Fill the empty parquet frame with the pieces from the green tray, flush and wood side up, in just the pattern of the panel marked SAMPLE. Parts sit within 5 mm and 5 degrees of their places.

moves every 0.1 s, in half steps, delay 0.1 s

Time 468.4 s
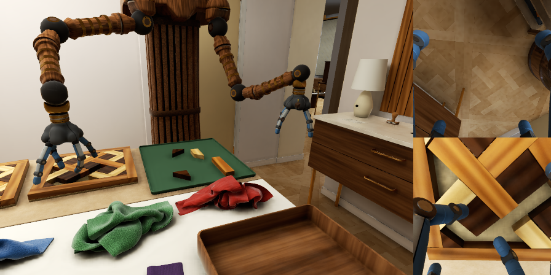C518 R373592455500600500593500464063t500459679i630500669m500541679r370500670e334465533 L617580549500600500410500456195t500610679i610500679m500390679r390500679e551544623

R581490518500488500500i514500490m500501500r487500490e525496477
R598494521500486500500i509500492r490500492e537496466
R608496523500486500500i505500495r493500494e543500464
R609498525500484500500i503500497e547502462
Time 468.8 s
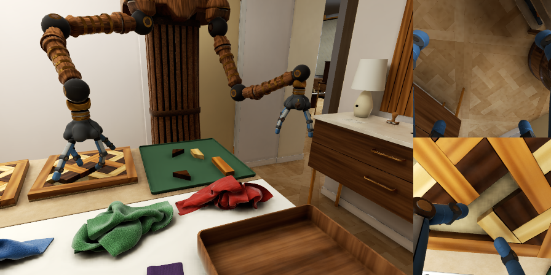C518 R391591458500600500596500472064t500458679i643500660m500542679r357500660e338463530 L617580549500600500410500456195t500610679i610500679m500390679r390500679e551544623

R611496526500484500500r498500498
R611496526500484500500
R611498523501484499500r499500499e563512462
R609498525501484499500e565510462
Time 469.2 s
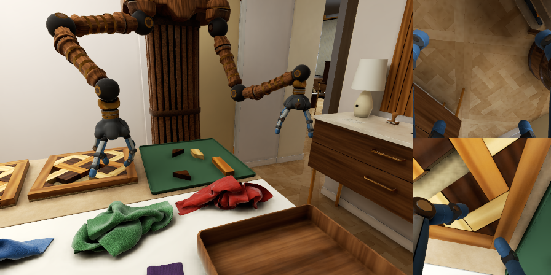C518 R415591463500600500599500484064t500458679i646500657m500542679r355500658e348463522 L617580549500600500410500456195t500610679i610500679m500390679r390500679e551545622

R611498526500484500500e565508465
R611498526500484500500e569512466
R611496523500484500500e578514467
R611498523499484499500e576514471
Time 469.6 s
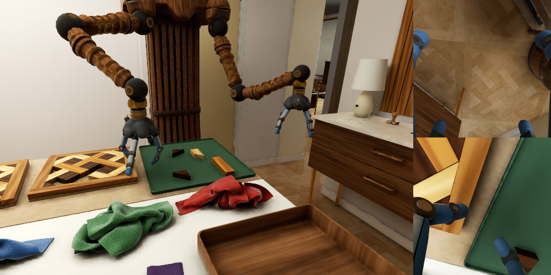C518 R443591469499600500600501498064t500458679i646500657m500542679r354500657e366465513 L617580549500600500410500456195t500610679i610500679m500390679r390500679e551544623

R611498523499484499500e581516472
R609498525500484500500e588516474
R609498525500484500500e589516478
R611498526499486499500e590518483
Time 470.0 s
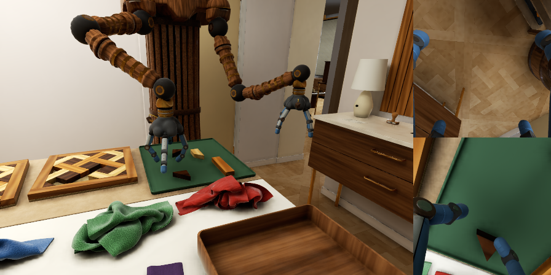C518 R465591473500600500600500509064t500458679i646500657m500542679r354500657e379467508 L617580549500600500410500456195t500610679i610500679m500390679r390500679e551544623

R609496525499486499500e593516486
R609496525500484500500e597516490
R609498525500484500500e601516495
R608498523499484499500e598518500
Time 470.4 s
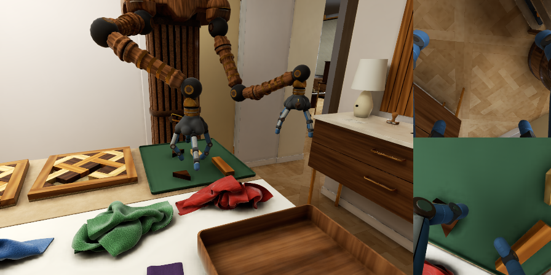C518 R490591479499600501598500521064t500458679i646500657m500542679r354500657e399470505 L617580549500600500410500456195t500610679i610500679m500390679r390500679e551544623

R602500523499484499500e595520506
R592502521499486499500e592518508
R576506518499490499500
R557510512499492499500
